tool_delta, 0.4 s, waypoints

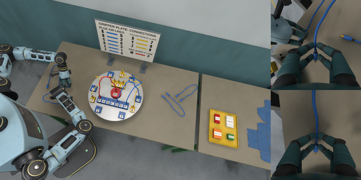R -425 1127 382, -1 100 0, 3 0 100, 3, tips 18 -7 131, 19 12 131, -19 12 130, -19 -11 130. L -443 1060 500, -3 85 -53, -59 42 70, 2, tips 18 8 132, 19 -10 131, -19 -12 130, -19 10 130. Base. Camera 1939, 6 91 41, 100 -7 0

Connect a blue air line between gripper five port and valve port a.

R481495427499517515497t500523486i500467479m500470481r500529482 L475450414493504452498t500474485i500535477m500532481r500468480 B500500500
